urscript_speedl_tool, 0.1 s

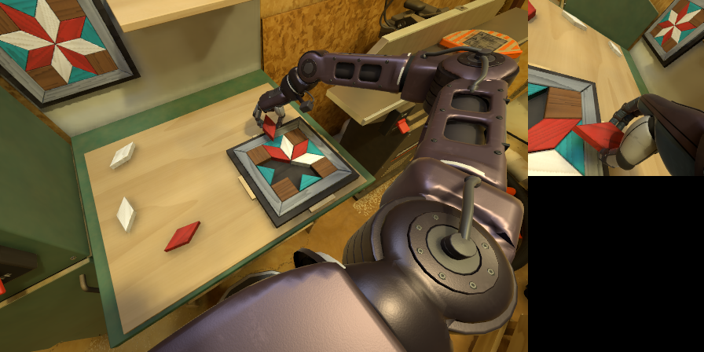R 15 449 457, 0 100 1, -99 0 16, 33, tips 12 16 104, 20 61 106, 5 61 105, -8 35 47, -18 35 43. Base. Head -32 58. Camera 525, 0 85 53, 100 0 0

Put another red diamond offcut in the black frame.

speedl(in_tool([0.206, -0.155, 0.001, 0.00, 0.02, -1.14]), a=5)
rq_move(198)
set_thumb([0.000, 0.000, 0.000])
set_index([0.000, 0.000, 0.000])
set_middle([0.000, 0.000, 0.000])
set_ring([0.000, 0.000, 0.000])
set_little([0.000, 0.000, 0.000])
set_base([0.000, 0.000, 0.00])
set_head([0.00, 0.00])
